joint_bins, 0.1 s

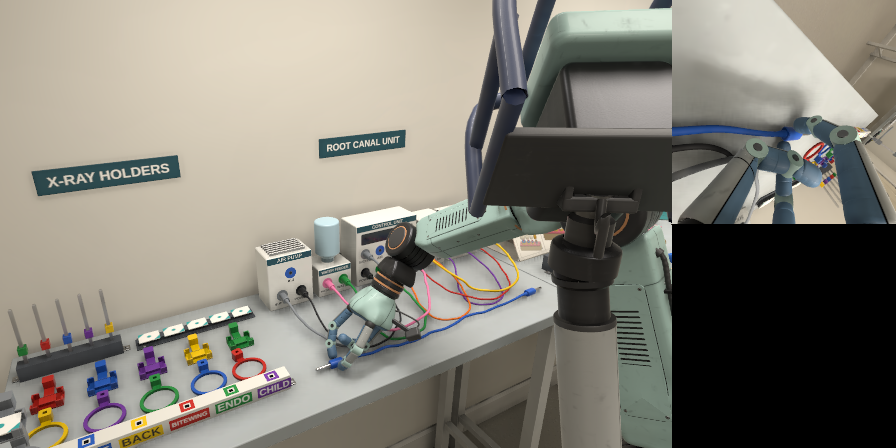R joints -15 1 108 40 56 -99, 417 250 11, -1 60 -80, -1 80 60, 31, tips 0 28 103, 18 11 146, -18 10 147. Torso joints 20. Base. Camera -197 583 553, 83 -44 -36, -47 -88 -2

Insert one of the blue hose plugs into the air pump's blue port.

128 128 128 128 128 128 40 128 128 128 121 124 128 134 125 128 128 128 128 128
